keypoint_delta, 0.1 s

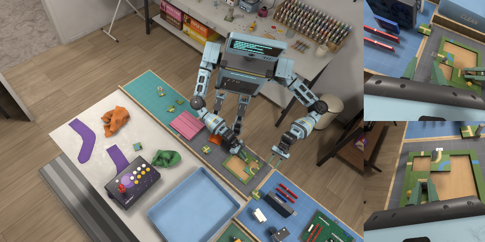R 517 1591 795, 61 67 -43, -53 -6 -85, 15. L 671 1522 710, -42 70 -58, -82 0 58, 36. Base. Camera 1624, 5 83 56, 100 -5 0

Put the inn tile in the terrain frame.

R501502495490505496506509522 L500500500 B500500500
